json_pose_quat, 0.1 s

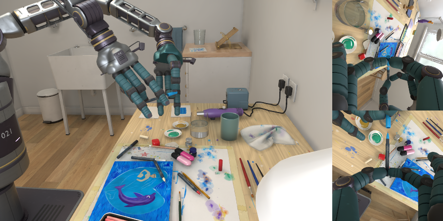R 759 -8 183, 43 3 -90, 56 -79 24, 2, tips 0 -17 208, 37 124 233, 0 13 211, -37 125 232. L 871 76 194, 20 -80 -56, 25 -51 82, 3, tips 0 19 209, 37 -133 230, 0 -13 211, -37 -124 232. Camera 972 -868 514, -13 91 -38, 99 12 -4
{"right": {"position": [0.759, -0.008, 0.183], "rotation": [0.058, 0.923, 0.315, 0.215], "gripper": 0.002, "thumb": [0.000, -0.017, 0.208], "index": [0.037, 0.124, 0.233], "middle": [0.000, 0.013, 0.211], "ring": [-0.037, 0.125, 0.232]}, "left": {"position": [0.871, 0.076, 0.194], "rotation": [0.466, 0.870, 0.160, 0.030], "gripper": 0.003, "thumb": [0.000, 0.019, 0.209], "index": [0.037, -0.133, 0.230], "middle": [0.000, -0.013, 0.211], "ring": [-0.037, -0.124, 0.232]}}

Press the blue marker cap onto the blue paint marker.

{"right": {"position": [0.759, -0.009, 0.183], "rotation": [0.062, 0.924, 0.312, 0.211], "gripper": 0.001, "thumb": [0.000, -0.006, 0.202], "index": [0.037, 0.123, 0.233], "middle": [0.000, -0.005, 0.200], "ring": [-0.037, 0.124, 0.232]}, "left": {"position": [0.870, 0.076, 0.196], "rotation": [0.466, 0.870, 0.159, 0.028], "gripper": 0.000, "thumb": [0.000, 0.011, 0.204], "index": [0.037, -0.142, 0.224], "middle": [0.000, -0.001, 0.205]}}
